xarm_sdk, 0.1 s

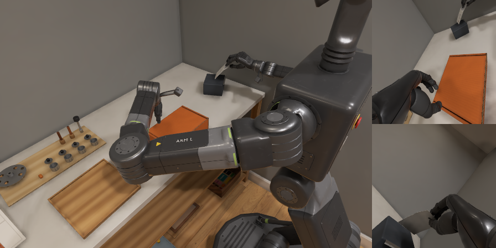R 562 -450 992, 86 8 -50, 46 26 85, 0, tips 14 42 124, 24 53 125, 6 53 124, -10 43 56, -22 42 51. L 533 115 995, 0 0 -100, -75 66 0, 29, tips 15 -25 124, 24 -69 126, 6 -69 125, -10 -40 66, -22 -39 60. Base. Camera -112 634 1639, 52 -56 -64, -75 -66 -5
right.set_servo_cartesian([561.9, -450.4, 991.9, 120.4, 10.5, 101.6])
right.set_gripper_position(0)
right.move_thumb(14.3, 41.8, 123.7)
right.move_index(23.7, 52.9, 125.4)
right.move_middle(5.6, 53.0, 124.5)
right.move_ring(-10.2, 42.7, 55.5)
right.move_little(-22.0, 42.0, 50.9)
left.set_servo_cartesian([532.6, 114.6, 994.9, -179.9, -0.1, -131.2])
left.set_gripper_position(253)
left.move_thumb(15.2, -25.2, 124.3)
left.move_index(24.1, -68.8, 125.5)
left.move_middle(6.4, -68.7, 125.1)
left.move_ring(-10.0, -40.1, 66.2)
left.move_little(-21.6, -39.0, 59.7)
base.move(0.0, 0.0, 0.0)

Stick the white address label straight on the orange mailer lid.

right.set_servo_cartesian([558.3, -408.6, 1012.1, 124.9, 8.6, 97.8])
right.move_thumb(15.4, 50.3, 120.8)
right.move_index(22.7, 47.0, 123.5)
right.move_middle(5.9, 47.9, 122.6)
right.move_ring(-10.6, 42.1, 56.0)
right.move_little(-21.6, 42.0, 50.9)
left.set_servo_cartesian([545.6, 99.4, 989.9, -180.0, -0.1, -141.2])
left.set_gripper_position(254)
left.move_thumb(15.1, -25.0, 124.3)
left.move_index(23.6, -68.9, 126.0)
left.move_middle(5.9, -69.0, 125.6)
left.move_ring(-10.1, -40.3, 66.9)
left.move_little(-21.1, -38.3, 59.7)
base.move(0.0, -0.1, 0.0)
